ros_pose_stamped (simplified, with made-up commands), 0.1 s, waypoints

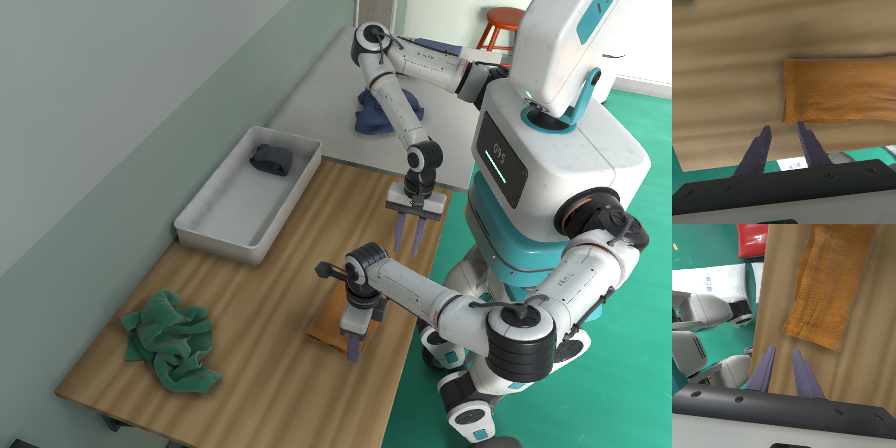R 273 -76 845, 7 13 -99, 87 -49 0, 32. L 447 173 845, 0 0 -100, -48 -87 0, 48. Base. Camera 623 746 1788, -15 -70 -70, -98 18 3
right_pose: {position: {x: 0.2734, y: -0.0756, z: 0.8447}, orientation: {x: -0.860, y: -0.506, z: -0.064, w: 0.035}}
right_gripper: {position: 0.0316}
left_pose: {position: {x: 0.4467, y: 0.1727, z: 0.8452}, orientation: {x: 0.968, y: -0.250, z: 0.002, w: 0.000}}
left_gripper: {position: 0.0476}
base: {forward: 0.0000, left: 0.0000, turn_left: 0.000}

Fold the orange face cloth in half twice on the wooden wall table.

right_pose: {position: {x: 0.2738, y: -0.0751, z: 0.8441}, orientation: {x: -0.859, y: -0.507, z: -0.062, w: 0.038}}
left_pose: {position: {x: 0.4468, y: 0.1726, z: 0.8446}, orientation: {x: 0.968, y: -0.251, z: -0.001, w: 0.002}}
base: {forward: 0.0000, left: 0.0000, turn_left: 0.001}
